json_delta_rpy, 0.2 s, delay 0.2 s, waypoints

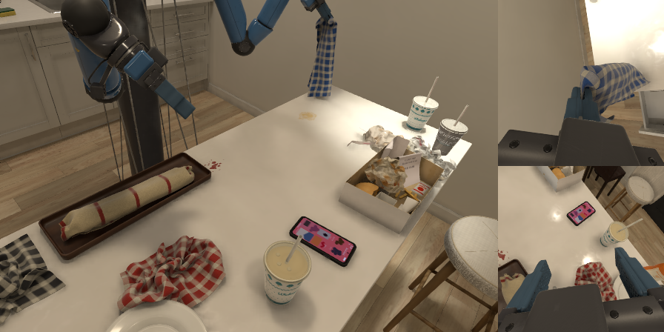R 580 -299 1238, 61 42 -67, 78 -46 42, 94. L 388 560 1252, 47 52 -71, -31 -65 -69, 4. Base. Camera 1043 -650 1560, -49 61 -63, 73 67 9

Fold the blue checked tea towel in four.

{"right": {"position": {"x": 0.0, "y": -0.2, "z": 0.0}}, "left": {"position": {"x": -29.9, "y": 14.8, "z": -4.7}, "rotation": {"roll": 0.3, "pitch": 0.5, "yaw": 4.5}, "grip": 0.02}, "base": {"forward": 0.0, "left": 0.2, "turn_left": 0.0}}
